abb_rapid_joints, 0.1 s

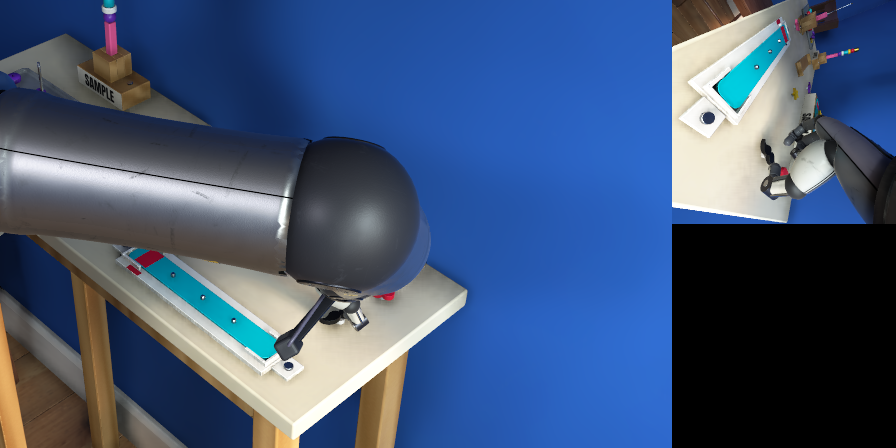R joints 103 62 32 107 -6 1 -130, 465 -206 820, 40 -12 -91, 30 95 1, 19, tips 14 17 90, 14 61 91, 5 37 62, -9 34 55. Torso joints 819. Base. Camera -167 -721 1612, 58 49 -65, 68 -73 6
MoveAbsJ [102.6,62.4,32.2,106.7,-5.6,1.2,-129.7], vmax, fine, tool0;
g_MoveTo 18.7;
Set_thumb [14.2,17.4,90.3];
Set_index [13.8,60.8,91.2];
Set_middle [5.2,36.6,62.0];
Set_ring [-8.6,34.0,55.5];
Set_torso [818.8];
Set_base [0.0,0.0,0.0];

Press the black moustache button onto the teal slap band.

MoveAbsJ [101.5,62.5,33.1,106.2,-5.8,1.2,-129.8], vmax, fine, tool0;
g_MoveTo 17.6;
Set_thumb [14.2,19.9,90.3];
Set_index [13.8,58.8,91.2];
Set_middle [5.2,36.6,61.4];
Set_ring [-8.6,34.0,55.1];
Set_base [0.1,-0.1,0.0];
